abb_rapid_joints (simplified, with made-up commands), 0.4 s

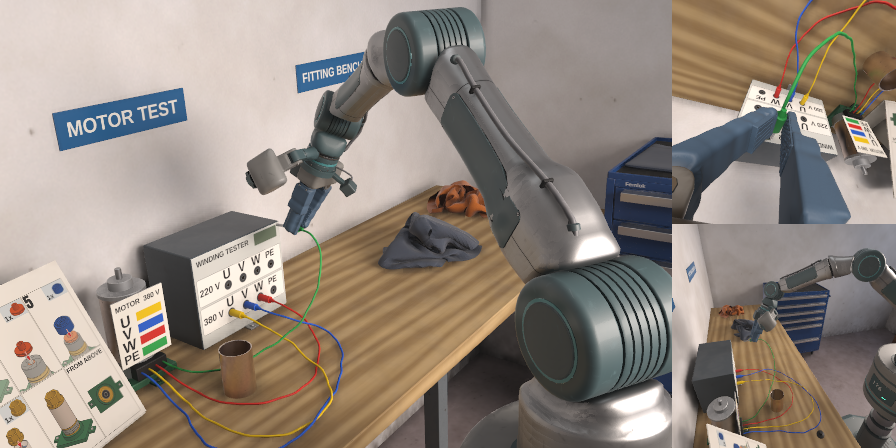R joints 31 47 69 27 47 -49, 722 -328 1050, 44 11 -89, -5 99 10, 10. Torso joints 235. Camera -140 625 1498, 59 -74 -33, -80 -60 -6
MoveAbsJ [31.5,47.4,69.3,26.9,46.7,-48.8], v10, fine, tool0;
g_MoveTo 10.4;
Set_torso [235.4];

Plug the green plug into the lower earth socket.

MoveAbsJ [31.7,56.5,67.5,28.9,38.1,-52.7], v300, fine, tool0;
g_MoveTo 0.0;
